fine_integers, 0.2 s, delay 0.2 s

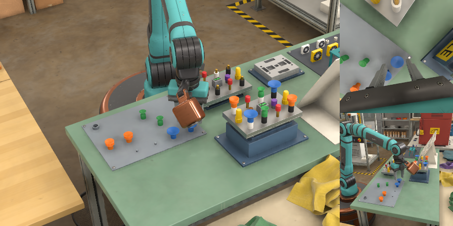R 756 28 48, 0 0 -100, 31 95 0, 52. Camera 2078 -114 1068, -80 5 -60, 11 99 -6
75558,2817,4791,-4855,-31003,60,5199

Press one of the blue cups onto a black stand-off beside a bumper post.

75487,3022,3052,-4848,-31006,58,5199
